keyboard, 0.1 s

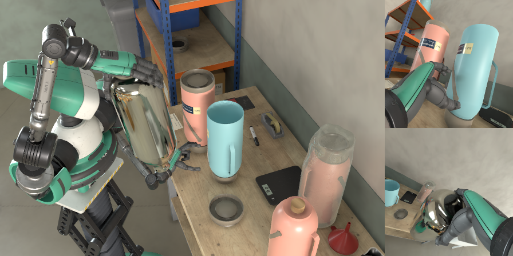R -170 625 840, 22 97 8, 96 -23 17, 96, tips 15 -18 120, 21 115 118, 3 112 122, -12 112 119, -28 110 98. L -38 1339 1285, 97 20 14, -2 63 -78, 84, tips 15 3 124, 24 -96 125, 6 -96 125, -10 -40 66, -22 -39 59. Camera 2393, -3 67 74, 100 4 0

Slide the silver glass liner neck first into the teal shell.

L> d3 f7 w2 k4 q1
